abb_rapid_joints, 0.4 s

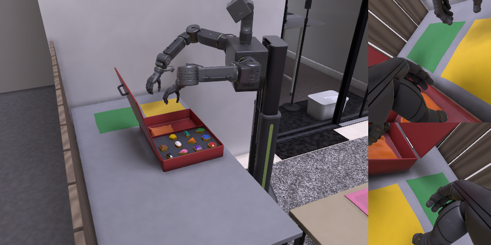R joints 99 51 -117 102 87 -33 8, 547 -165 141, 0 0 -100, 71 70 0, 46, tips 12 10 104, 17 69 105, 3 69 105, -11 69 102, -24 71 91. L joints 96 18 -110 118 48 -78 106, 447 -17 141, -1 0 -100, -100 8 1, 46, tips 13 -10 105, 17 -69 106, 3 -68 105, -11 -69 103, -23 -71 91. Torso joints 734. Base. Camera 457 1612 951, -4 -86 -51, -100 6 -2
T_ROB_R: MoveAbsJ [99.3,50.7,-116.8,101.7,86.5,-32.6,8.5], vmax, fine, tool0;
T_ROB_R: g_MoveTo 45.9;
T_ROB_R: Set_thumb [12.3,10.1,104.2];
T_ROB_R: Set_index [17.2,68.6,104.8];
T_ROB_R: Set_middle [3.4,68.6,105.3];
T_ROB_R: Set_ring [-10.8,68.9,102.4];
T_ROB_R: Set_little [-23.6,70.7,91.5];
T_ROB_L: MoveAbsJ [95.8,17.8,-110.5,118.2,48.4,-77.8,105.8], vmax, fine, tool0;
T_ROB_L: g_MoveTo 45.6;
T_ROB_L: Set_thumb [12.5,-10.3,104.6];
T_ROB_L: Set_index [17.4,-68.6,105.5];
T_ROB_L: Set_middle [3.2,-68.4,105.4];
T_ROB_L: Set_ring [-10.8,-68.7,102.5];
T_ROB_L: Set_little [-23.3,-70.7,91.5];
Set_torso [733.6];
Set_base [0.0,0.0,0.0];

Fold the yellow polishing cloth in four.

T_ROB_R: MoveAbsJ [99.0,60.4,-120.0,105.1,71.8,-32.0,26.1], vmax, fine, tool0;
T_ROB_R: g_MoveTo 46.2;
T_ROB_R: Set_thumb [12.4,9.9,104.2];
T_ROB_R: Set_index [17.2,68.7,104.8];
T_ROB_R: Set_middle [3.5,68.9,105.3];
T_ROB_R: Set_ring [-10.8,69.4,102.4];
T_ROB_R: Set_little [-23.6,70.9,91.5];
T_ROB_L: MoveAbsJ [97.4,3.3,-113.9,105.3,55.8,-81.7,119.9], vmax, fine, tool0;
T_ROB_L: g_MoveTo 45.8;
T_ROB_L: Set_thumb [12.6,-9.6,104.6];
T_ROB_L: Set_index [17.4,-68.8,105.5];
T_ROB_L: Set_ring [-10.8,-68.9,102.5];
T_ROB_L: Set_little [-23.2,-70.8,91.4];
Set_base [0.0,0.1,0.0];
